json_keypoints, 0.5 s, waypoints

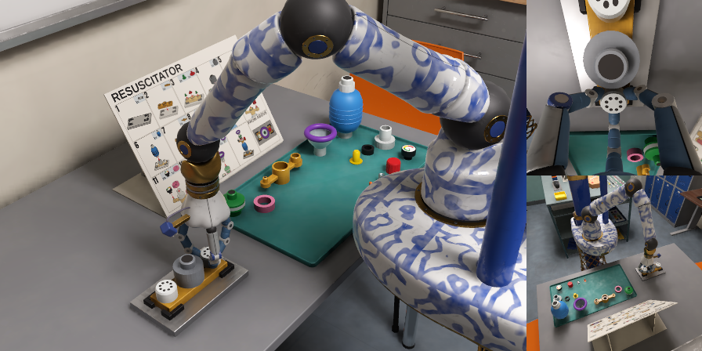R 430 268 53, 0 1 -100, 85 -53 0, 31, tips 0 -24 145, 20 12 145, -20 12 145. Base. Camera -248 896 833, 54 -64 -55, -78 -63 -3
{"arm": {"points": [429.6, 267.0, 173.3, 407.9, 281.4, 53.4, 451.2, 254.4, 53.2], "thumb": [0.0, -24.3, 145.0], "index": [19.8, 11.5, 145.1], "middle": [-20.3, 11.6, 144.8]}, "base": [0.0, 0.0, 0.000]}

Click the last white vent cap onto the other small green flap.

{"arm": {"points": [430.0, 267.2, 159.3, 414.3, 277.4, 39.4, 444.8, 258.3, 39.2], "thumb": [0.0, 2.5, 130.5], "index": [-14.2, -7.6, 121.0], "middle": [13.3, -7.4, 121.2]}, "base": [0.0, 0.1, -0.001]}
